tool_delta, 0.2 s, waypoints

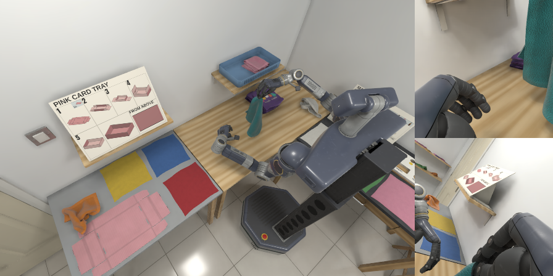R 334 862 922, -54 81 -21, -79 -58 -21, 0, tips 14 39 126, 21 50 126, 4 50 126, -13 47 122, -28 49 109. L 178 1074 803, 50 80 34, 17 30 -94, 36, tips 15 -21 124, 21 -73 125, 4 -72 125, -13 -73 122, -28 -75 109. Base. Camera 1225, 2 81 58, 100 -2 0

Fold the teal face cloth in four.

R504503501500505491500t503523492i499488495m501494497r500500500l500500500 L502494498501510495501t500500500i500501500m500501500r500501500l500500500 B500500500
